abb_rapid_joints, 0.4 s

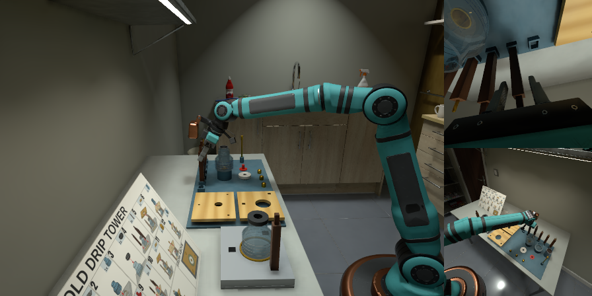R joints 12 15 86 15 52 -30, 908 -126 144, 49 11 -86, -21 98 0, 44. Camera 586 912 562, 20 -92 -33, -98 -21 -2
MoveAbsJ [11.6,15.4,85.5,15.2,51.8,-30.3], vmax, fine, tool0;
g_MoveTo 44.2;

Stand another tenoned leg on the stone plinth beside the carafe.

MoveAbsJ [11.6,15.4,85.7,15.3,51.7,-30.3], vmax, fine, tool0;
g_MoveTo 11.2;
